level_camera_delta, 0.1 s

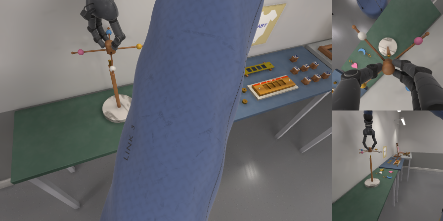R -182 457 638, 0 100 2, -86 -1 51, 23, tips 0 -24 176, 15 21 178, -15 23 178. Base. Camera 862, 5 80 59, 100 -6 0

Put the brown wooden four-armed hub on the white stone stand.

R499501498500500500485t500507498i500496499m500491497 B500500500
